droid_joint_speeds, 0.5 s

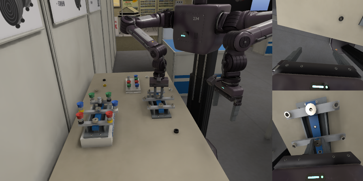R joints 89 17 -116 108 -65 -9 -45, 358 -37 74, -1 0 -100, 70 -71 -1, 27. L joints 124 69 -135 106 -74 8 92, 436 383 190, 0 0 -100, -52 -86 0, 110. Torso joints 813. Base. Camera 1149 624 609, -61 -66 -44, -73 68 -2

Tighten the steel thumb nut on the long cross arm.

[-0.23, 0.10, 0.25, -0.03, -0.20, -0.16, 2.04, 1.00, 0.00, 0.00, 0.00, 0.00, 0.01, 0.00, 0.00, 0.00, 0.002, 0.000, 0.000, 0.000]
